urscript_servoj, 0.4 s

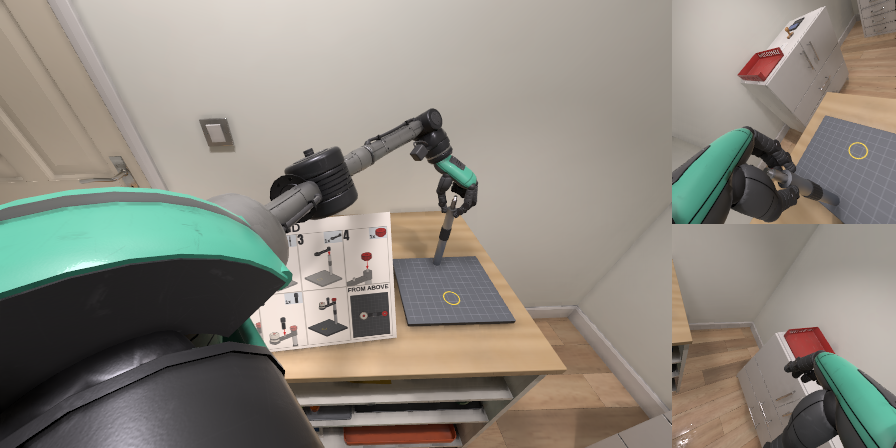R joints 31 94 -1 132 86 -80 43, 386 -299 388, 0 0 -100, 100 0 0, 96, tips 15 -12 123, 21 106 124, 4 106 125, -13 107 122, -28 104 102. L joints 79 35 -57 35 99 -82 -73, 627 312 213, 0 -1 -100, -39 92 -1, 13, tips 17 -33 124, 25 -61 125, 6 -61 125, -10 -43 56, -22 -42 51. Torso joints 322. Base. Head 52 36. Camera 78 69 591, 47 63 -61, 78 -62 -4
servoj([0.5442, 1.6410, -0.0157, 2.3094, 1.5088, -1.3994, 0.7494]) # right
rq_move(0) # right
set_thumb([0.015, -0.012, 0.123]) # right
set_index([0.021, 0.106, 0.124]) # right
set_middle([0.004, 0.106, 0.125]) # right
set_ring([-0.013, 0.107, 0.122]) # right
set_little([-0.028, 0.104, 0.102]) # right
servoj([1.3776, 0.6067, -1.0028, 0.6100, 1.7345, -1.4339, -1.2658]) # left
rq_move(220) # left
set_thumb([0.017, -0.033, 0.124]) # left
set_index([0.025, -0.061, 0.125]) # left
set_middle([0.006, -0.061, 0.125]) # left
set_ring([-0.010, -0.043, 0.056]) # left
set_little([-0.022, -0.042, 0.051]) # left
set_torso([0.322])
set_base([0.000, 0.000, 0.0000])
set_head([0.9008, 0.6278])

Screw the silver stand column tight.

servoj([0.5430, 1.6406, -0.0145, 2.3093, 1.5087, -1.3995, 0.7496]) # right
servoj([1.3858, 0.5941, -1.0025, 0.5862, 1.7318, -1.4440, -1.2823]) # left
rq_move(255) # left
set_middle([0.006, -0.062, 0.125]) # left
set_ring([-0.010, -0.042, 0.056]) # left
set_base([0.000, 0.000, -0.0002])
